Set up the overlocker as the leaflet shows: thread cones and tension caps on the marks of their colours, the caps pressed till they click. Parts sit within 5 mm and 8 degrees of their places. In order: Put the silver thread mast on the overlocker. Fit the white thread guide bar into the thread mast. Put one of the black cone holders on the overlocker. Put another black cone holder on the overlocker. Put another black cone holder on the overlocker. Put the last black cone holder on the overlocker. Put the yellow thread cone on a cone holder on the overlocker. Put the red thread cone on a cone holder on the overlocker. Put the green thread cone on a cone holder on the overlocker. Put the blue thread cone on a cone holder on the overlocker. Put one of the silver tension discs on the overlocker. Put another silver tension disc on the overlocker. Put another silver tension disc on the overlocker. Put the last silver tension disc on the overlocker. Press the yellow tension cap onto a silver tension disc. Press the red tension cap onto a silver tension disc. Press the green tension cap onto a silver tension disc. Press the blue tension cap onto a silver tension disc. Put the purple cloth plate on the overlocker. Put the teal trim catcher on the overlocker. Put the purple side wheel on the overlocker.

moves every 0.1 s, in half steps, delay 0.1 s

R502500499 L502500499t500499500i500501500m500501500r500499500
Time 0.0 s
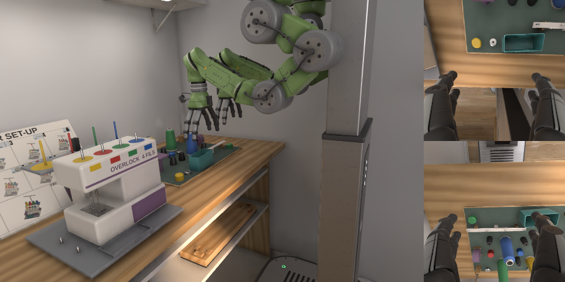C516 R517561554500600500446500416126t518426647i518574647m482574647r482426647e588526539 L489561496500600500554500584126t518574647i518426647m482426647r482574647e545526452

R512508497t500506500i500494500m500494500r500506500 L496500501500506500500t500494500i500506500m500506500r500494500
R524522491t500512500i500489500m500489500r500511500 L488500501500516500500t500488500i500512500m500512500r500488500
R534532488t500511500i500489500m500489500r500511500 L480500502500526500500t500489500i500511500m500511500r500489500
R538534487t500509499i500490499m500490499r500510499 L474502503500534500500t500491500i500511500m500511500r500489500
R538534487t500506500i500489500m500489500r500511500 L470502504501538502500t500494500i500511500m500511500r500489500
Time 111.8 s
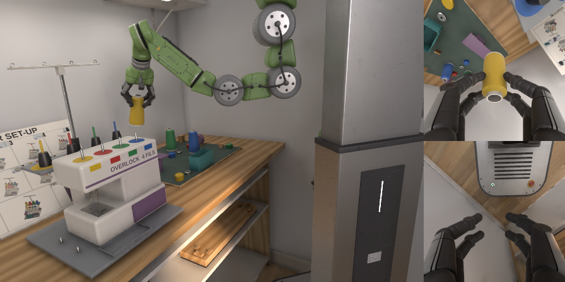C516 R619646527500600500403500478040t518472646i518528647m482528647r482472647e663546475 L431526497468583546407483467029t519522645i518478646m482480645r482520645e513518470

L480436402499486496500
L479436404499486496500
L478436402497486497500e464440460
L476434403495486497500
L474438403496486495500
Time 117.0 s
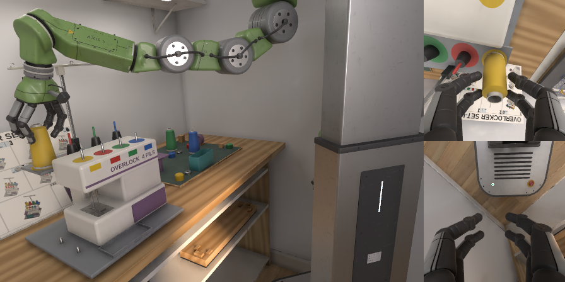C516 R618645526500600500403500478040t518472646i518528647m482528647r482472647e663546475 L388536421469594512461499408049t519533646i518468646m482469646r482531646e477493442

hold
hold
L505482503
L505456505
L519442522498506501500
L543446550496514499500
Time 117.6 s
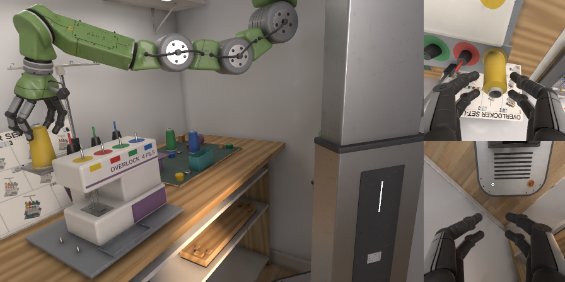C516 R618645526500600500403500478040t518472646i518528647m482528647r482472647e663546475 L388532421469594512461499408053t519535647i518465647m482465647r482535647e477491442

L565460575494522500500
L575470587494524500500
L576482593493526498500
L573490596495526497500
L567496597497528497500
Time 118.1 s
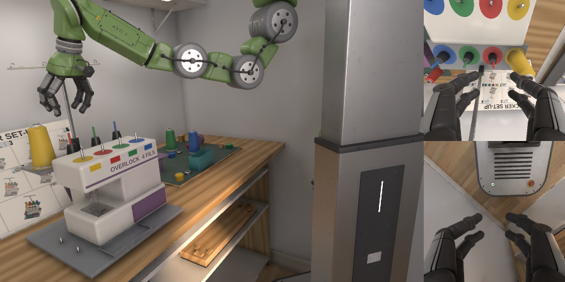C516 R619645527500600500403500478040t518472646i518528647m482528647r482472647e663546475 L405522441470595511444492417053t519535647i518465647m482465647r482535647e490500455

L563504598497528497500
Re500502500 L558512602499528496500e549512548
L555522605499526496500
L547528607501526496500
L539534607501526498500
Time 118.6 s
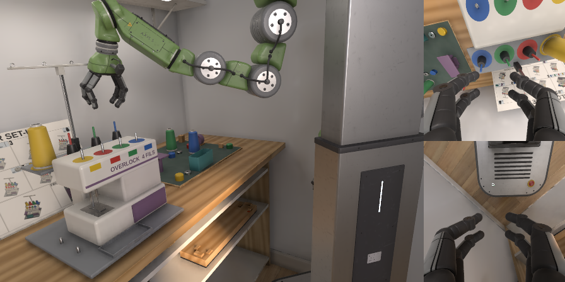C516 R619645526500600500403500478040t518472646i518528647m482528647r482472647e663546475 L420525467473595515427490432053t519535647i518465647m482465647r482535647e503506467

L528540606501526498500
L516546606503526497500
L501550604505526496500
L487554599505526496500
L475558595505524496500
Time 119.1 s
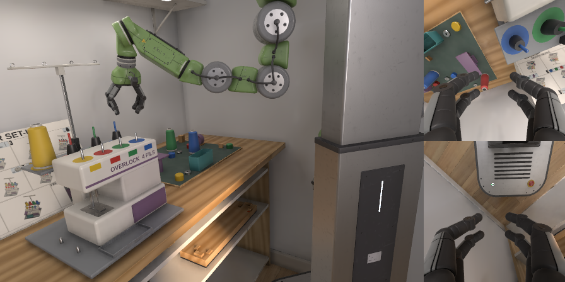C516 R619645527500600500403500478040t518472646i518528647m482528647r482472647e663546475 L424535491479595521415493449053t519535647i518465647m482465647r482535647e505511475

L468560590506522498500
L461560590508522500500
L459560589508522500500
L458560587508522500500
L458560587509520502500
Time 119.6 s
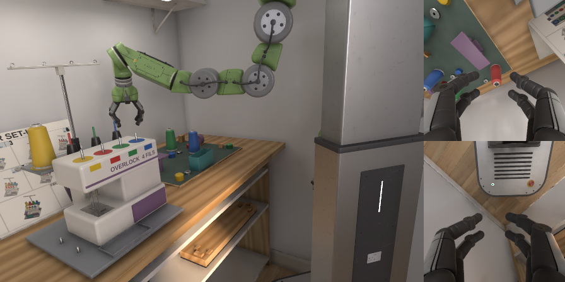C516 R618645527500600500403500478040t518472646i518528647m482528647r482472647e663546475 L414552518489595530405498469053t519535647i518465647m482465647r482535647e492515485

L460560584509520502500
L461558582507520502500
L467550568507516502500
L478542546505510505500
L488530522504506505500
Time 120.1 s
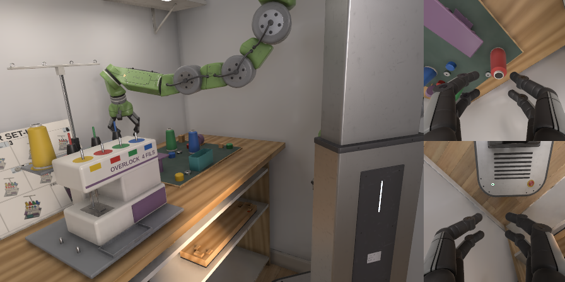C516 R618645527500600500403500478040t518472646i518528647m482528647r482472647e663546475 L405567539496593537401501486053t519535647i518465647m482465647r482535647e481511494

L496518507503502503500
L500506500
hold
L501498498
hold
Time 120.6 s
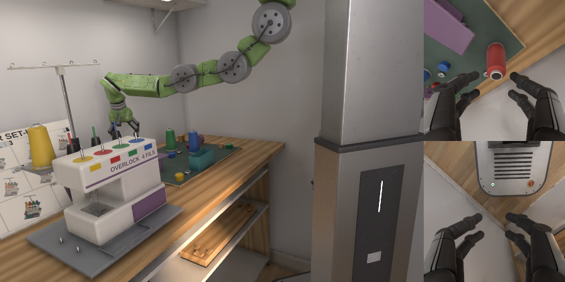C516 R618645527500600500403500478040t518472646i518528647m482528647r482472647e663546475 L404571541495592539401500488053t519535647i518465647m482465647r482535647e480511494

hold
L498514499
L496532499
L498544499
L499542498
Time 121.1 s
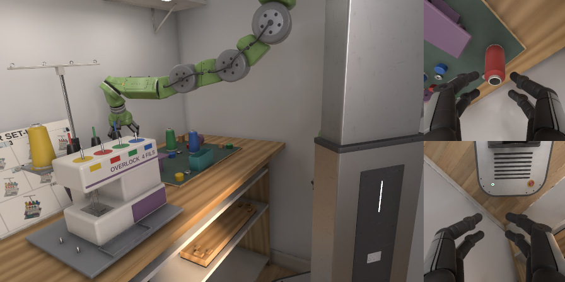C516 R618645527500600500403500478040t518472646i518528647m482528647r482472647e663546475 L403577541495592539401500488053t519535647i518465647m482465647r482535647e479511494

L501536498
L502524499
hold
L504500499
L503498497
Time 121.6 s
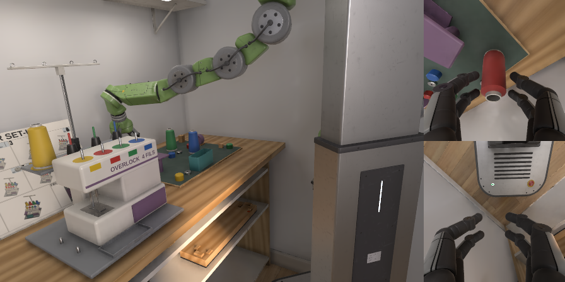C516 R618645527500600500403500478040t518472646i518528647m482528647r482472647e663546475 L402583541495592539401500488053t519535647i518465647m482465647r482535647e478512495

hold
hold
Lt500497500i500503500m500503500r500497500
Lt500491500i500509500m500509500r500492500
Lt500488500i500513500m500512500r500488500
Lt500488500i500513500m500513500r500488500
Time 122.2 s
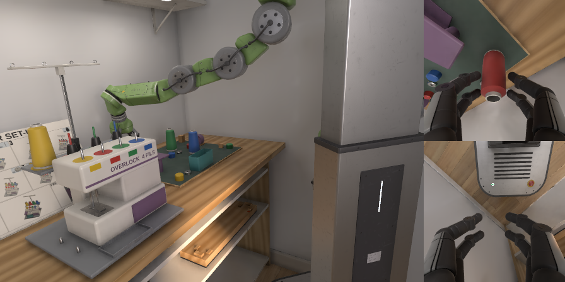C516 R618645527500600500403500478040t518472646i518528647m482528647r482472647e663546475 L402583541495592539401500488038t519527647i518473647m482472647r482528647e478512495

Lt500498499i500504499m500504499r500496499
Lt499495497i500509496m500508496r500493497
Lt499490496i500516494m500512495r500488495
Lt500492498i500512496m500509497r500491497
L504492499t500491497i500513496m500509497r500490497
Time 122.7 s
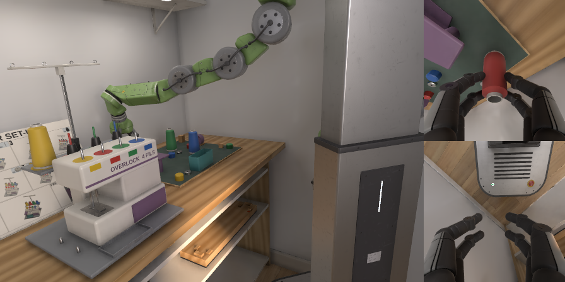C516 R618645527500600500403500478040t518472646i518528647m482528647r482472647e663546475 L402583541495592539401500488031t518524646i518477646m482480645r482522645e478512495

L507470494500498500500
L511442487502494499500
L523424464504488501500t500490497i500515495m500510497r500489497
L537416441506482500500t500489496i500517494m500512496r500487496
L546414427508478500500t500487496i500519493m500515495r500485495
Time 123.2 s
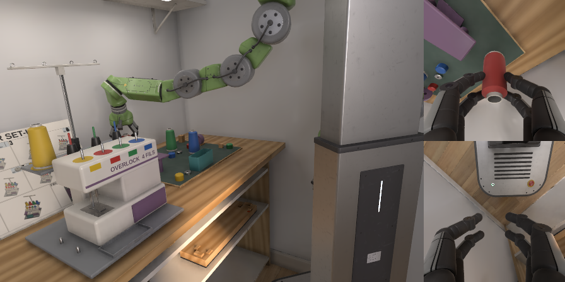C516 R618646527500600500403500478040t518472646i518528647m482528647r482472647e663546475 L406570535491591540402499480031t519523646i518477646m482480645r482521645e486518490

L545412425508478498500t500486495i500521492m500516494r500484494
L544418427508478498500
L542418428508478498500m500514495
L539418424508478500500
L532414422509480502500
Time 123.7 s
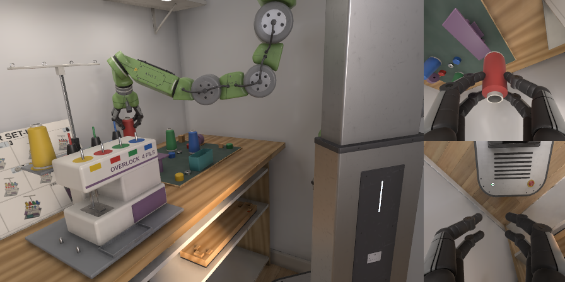C516 R618645527500600500403500478040t518472646i518528647m482528647r482472647e663546475 L416550518483588544408501462030t519523646i518477646m482481644r482520645e497521481

L525416420508480506500
L516414416507480509500
L511416416505480511500
L507416417506482513500
L505416417508482514500
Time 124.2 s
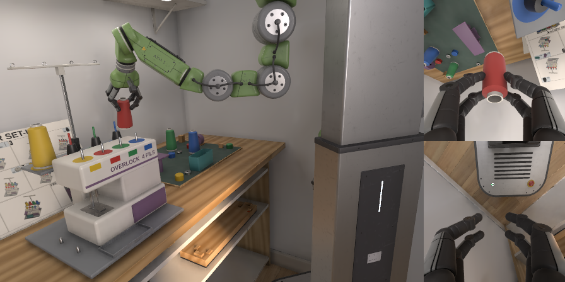C516 R618645527500600500403500478040t518472646i518528647m482528647r482472647e663546475 L420527495466583545417496444030t519523646i518477646m482481644r482520645e506516471

L505418415508482512500
L505432407505484503500
L504448397502488493500
L502462391500492485500
L499470388499494482500
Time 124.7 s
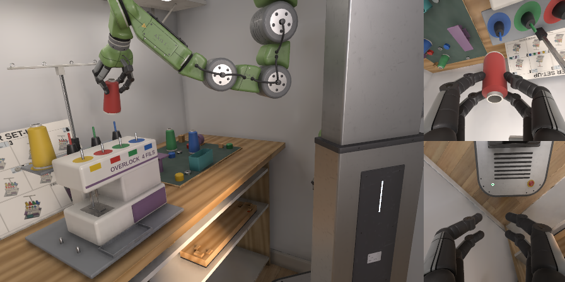C516 R618645527500600500403500478040t518472646i518528647m482528647r482472647e663546475 L420511470460581543425498434030t519523646i518477646m482481644r482520645e505505460

L495478387496494478500
L485482390494490479500
L457494408488482480500r500486495
L430504429481474485500
L416512445478472490500
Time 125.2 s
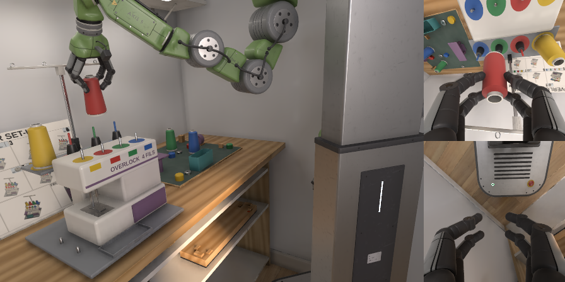C516 R619645526500600500403500478040t518472646i518528647m482528647r482472647e663546475 L411509444472590533433507426030t519523646i518477646m482481644r482520645e492489449

L417516457479472493500
L440518471484478496500
L466518485490486501500
L488514495
L500508500497498503500
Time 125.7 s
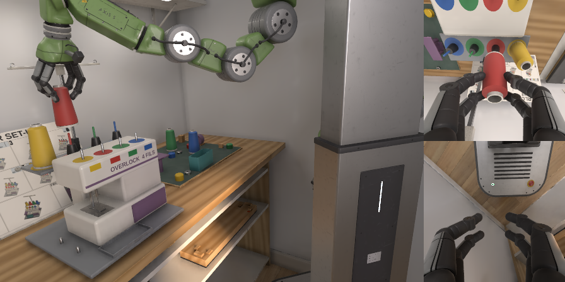C516 R618645527500600500403500478040t518472646i518528647m482528647r482472647e663546475 L398514437472594520446501416030t519523646i518477646m482481644r482520645e482487448

hold
hold
hold
hold
hold
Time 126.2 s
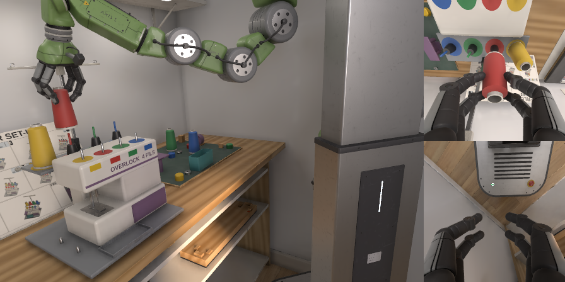C516 R618645527500600500403500478040t518472646i518528647m482528647r482472647e663546475 L398515437471594519446500416030t519523646i518477646m482481644r482520645e482488449

L503498503
hold
hold
L502498501
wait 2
L505502503496500501500t499486495i501521492m501513496r501486496
L507506504494500502500
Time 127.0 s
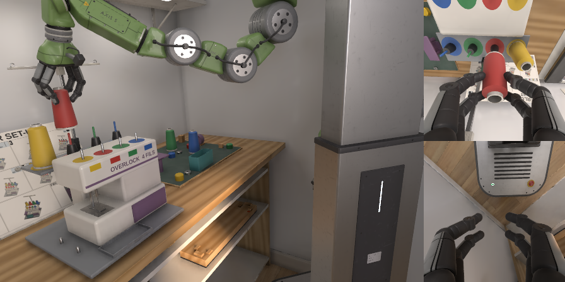C516 R618645527500600500403500478040t518472646i518528647m482528647r482472647e663546475 L398515437471594519446500416030t519523646i518477646m482481644r482520645e482488449

L505512503
L502514501
L502516501
L502514501e500518500
Re502502499 L502520501e498526501
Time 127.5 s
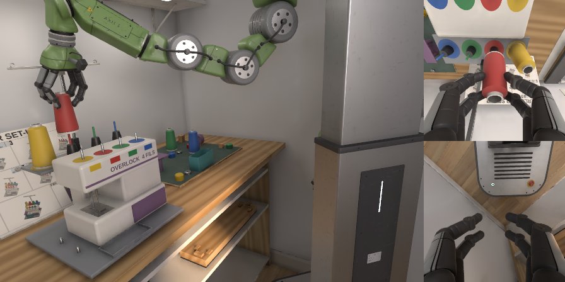C516 R618645527500600500403500478040t518472646i518528647m482528647r482472647e663546475 L398518437471594516446498416030t519523646i518477646m482481645r482520645e483492450

L502530501e502528499
L502538501
L502546501
L504548501
L504546501
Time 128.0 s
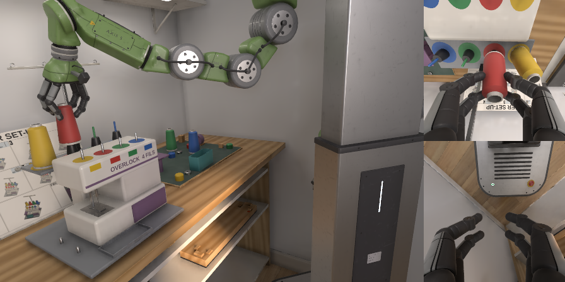C516 R618645527500600500403500478040t518472646i518528647m482528647r482472647e663547475 L398527437471594516446498416030t519523646i518477646m482481645r482520645e483499450

L502538499
L502526499
L502512501
hold
hold
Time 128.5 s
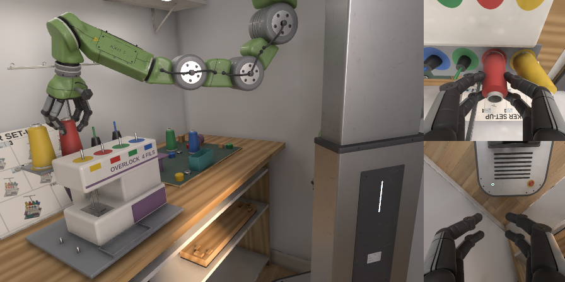C516 R618645527500600500403500478040t518472646i518528647m482528647r482472647e663547475 L398536437471594516446498416030t519523646i518477646m482481645r482520645e485505450

hold
Lt499489496i501516494m501510497r501489496
Lt500496499i500506498m500503499r500496499
Lt500501500i500499500m500499500r500501500
Lt500501500i500499500m500499500r500501500
Lt500502500i500498500m500498500r500502500
Lt500502500i500498500m500498500r500502500
Lt500506500i500494500m500492500r500507500
Lt499511500i500491500m500488501r500513500
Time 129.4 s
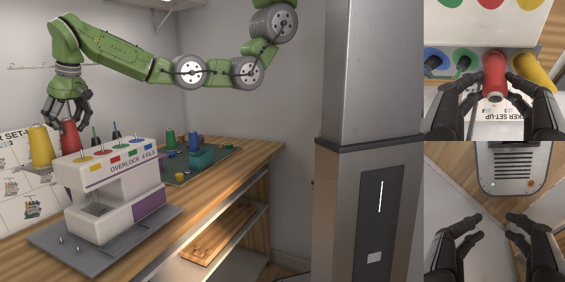C516 R618645527500600500403500478040t518472646i518528647m482528647r482472647e663547475 L398536437471594516446498416037t519526646i518474646m482478645r482524646e485505451

Lt499508501r500511501
Lt499504501m500493502r500506501
Li500498501m500496501
L502498499
L502494499
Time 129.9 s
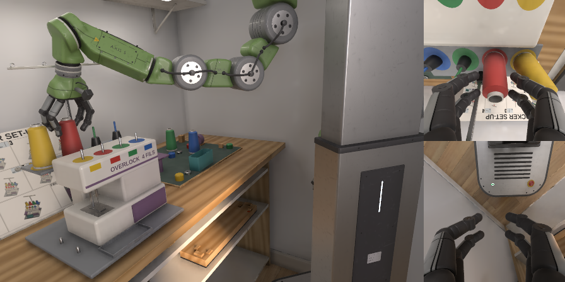C516 R618645527500600500403500478040t518472646i518528647m482528647r482472647e663547475 L398536438471594516446498416054t518535647i518465646m482466647r482535647e485505451

L504472501
L514448506
L545448520
L577466536
L597484547
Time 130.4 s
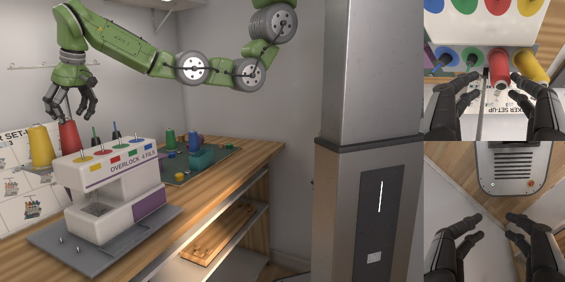C516 R618645526500600500403500478040t518472646i518528647m482528647r482472647e663547475 L406527441470594516446497416054t518535647i518465647m482465647r482535647e490504453

L601496554499502498500
L594508567501508496500
L576514578501512496500
L556522592500518494500
L537528602498524494500
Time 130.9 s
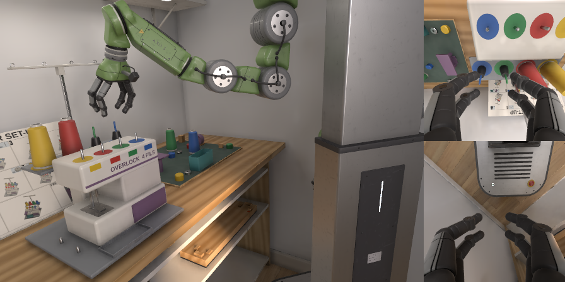C516 R619645527500600500403500478040t518472646i518528647m482528647r482472647e663547475 L427529459471594517440496420054t518535647i518465647m482465647r482535647e508511463

L524530607498526494500
L517532610498528494500
L512532609500528494500
L512532607501528496500
L512530607501526498500
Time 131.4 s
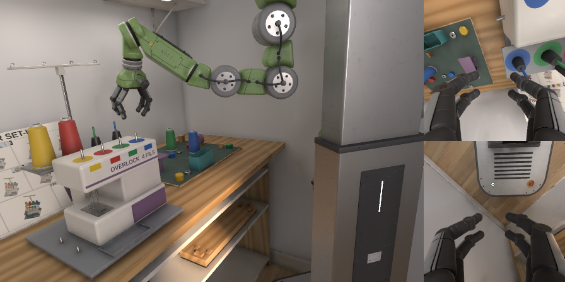C516 R618645527500600500403500478040t518472646i518528647m482528647r482472647e663547475 L432537487480596521423498436054t518535647i518465647m482465647r482535647e511515473

L512530609501528498500
L514528606501528498500
L514530606502526499500
L512530609504526499500
L512530607504528499500
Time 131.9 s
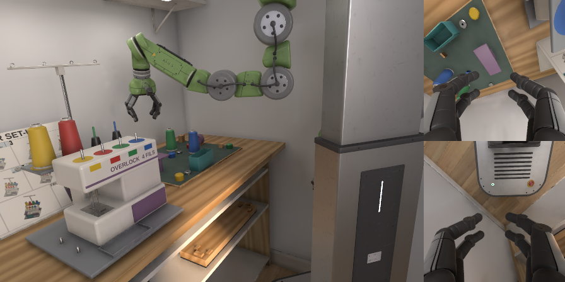C516 R618645527500600500403500478040t518472646i518528647m482528647r482472647e663547475 L435545515488596526410500457054t518535647i518465647m482465647r482535647e510519483

L511530605504528499500
L513530604504526501500
L514528606504526501500
L512528607504526501500
L512528607504526501500
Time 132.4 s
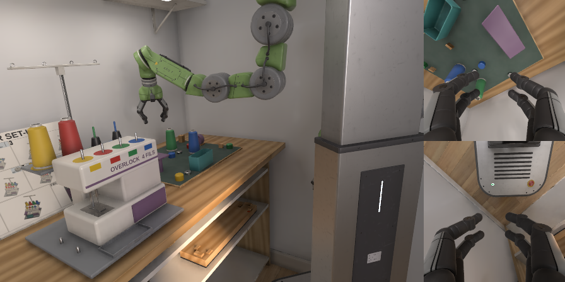C516 R618645527500600500403500478040t518472646i518528647m482528647r482472647e663547475 L438554543496595530402502480054t518535647i518465647m482465647r482535647e506521494

L512530607507526502500
L511530605507526502500
L511528605507526502500
L513528604507526502500
L513528604509526502500
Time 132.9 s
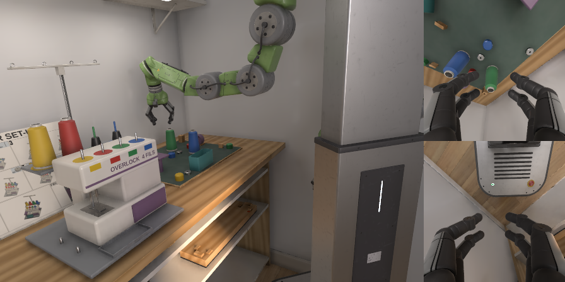C516 R618645527500600500403500478040t518472646i518528647m482528647r482472647e663547475 L441562571504594534400502504054t518535647i518465647m482465647r482535647e500519507

L510528601509524504500
L510526593507522504500
L507524567507516502500
L505522540505510503500
L502516514
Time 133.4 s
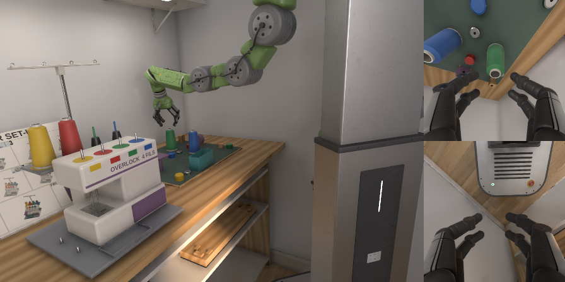C516 R618646527500600500403500478040t518472646i518528647m482528647r482472647e663547475 L443570592509592537402501522054t518535647i518465647m482465647r482535647e496514519

L501510502
L499502498502500501500
hold
hold
hold
hold
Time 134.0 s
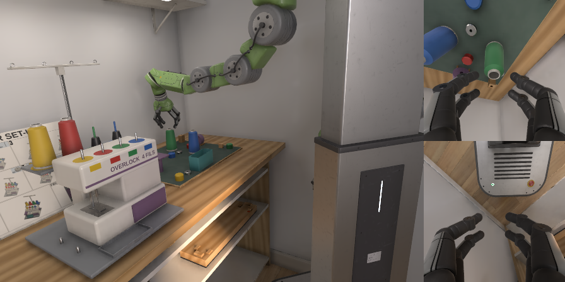C516 R618645527500600500403500478040t518472646i518528647m482528647r482472647e663547475 L443571593509592538403500522054t518535647i518465647m482465647r482535647e496514519

hold
L503496495
hold
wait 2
L503514495
L505532495
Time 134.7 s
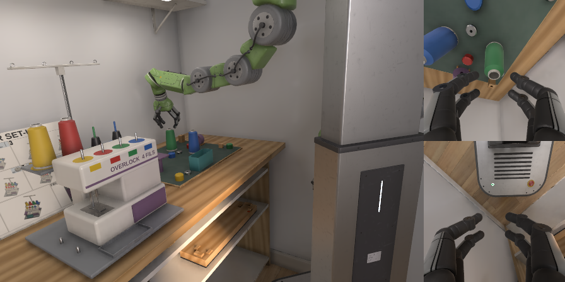C516 R618645527500600500403500478040t518472646i518528647m482528647r482472647e663547475 L443571592509592538402500522054t518535647i518465647m482465647r482535647e496515518

L505544495
L503544497
L501536498
L501524498
L502510499
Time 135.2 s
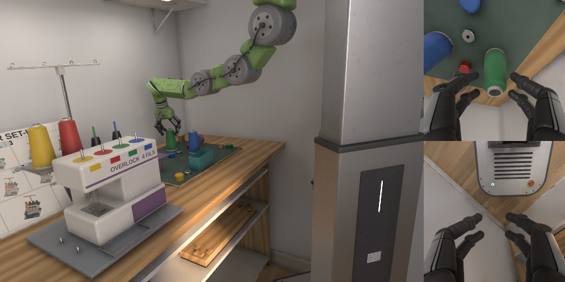C516 R618645527500600500403500478040t518472646i518528647m482528647r482472647e663547475 L443582592509592538403500522054t518535647i518465647m482465647r482535647e496518518

hold
hold
hold
Lt500494500i500506500m500506500r500494500
Lt500488500i500512500m500511500r500489500
Lt500487500i500513500m500512500r500488500
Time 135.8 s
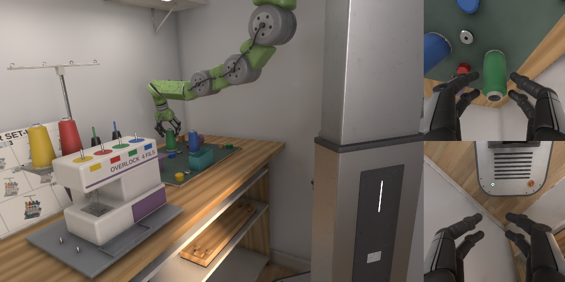C516 R618645527500600500403500478040t518472646i518528647m482528647r482472647e663547475 L443583592509592538403500522048t518532647i518468647m482468647r482532647e496518518

Lt500495500i500505500m500505500r500495500
Lt500496498i500507498m500507498r500493498
Lt500490496i500515494m500514495r500486495
Lt500484494i500523491m500521492r500479492
Lt500490497i500515495m500512496r500488496
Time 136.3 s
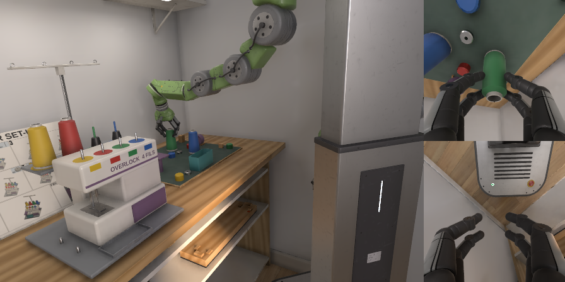C516 R618645527500600500403500478040t518472646i518528647m482528647r482472647e663547475 L443583592509592538403500522030t518523646i518477646m482479645r482521645e496518518

L501482498m500510497
L503454497
L501426487500496500500
L500406471498492499500t500490497i500515495m500512496r500488496
L497408445496486499500t500488496i500518494m500514495r500485495
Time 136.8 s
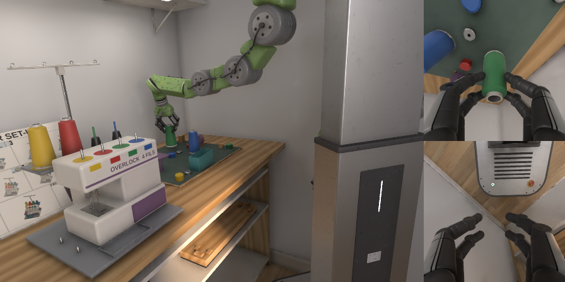C516 R618646527500600500403500478040t518472646i518528647m482528647r482472647e663547475 L443573590508592538402500520030t518523646i518477646m482479645r482521645e497517516

L492420421496480499500t500486495i500520493m500516494r500483494
L491438405495476497500i500521493m500517494r500482494
L489448395495474495500t500486495i500521492r500482493e511506451
L488454393493474496500e508508454
Re498500501 L488456393493474498500e510500454
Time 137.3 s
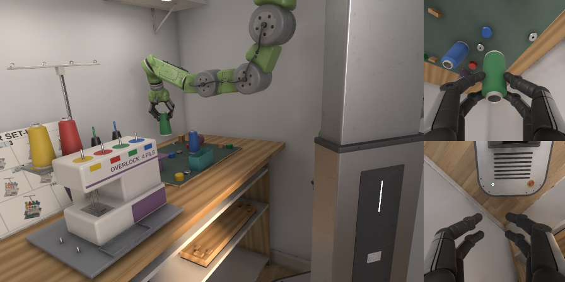C516 R618645527500600500403500478040t518472646i518528647m482528647r482472647e663547475 L440557571502593536400501503029t519522646i518477646m482480645r482521645e501518507

L489456395493472498500
L490454393495472497500
L490454393496472499500
L490454393496472499500
L490456391496472499500
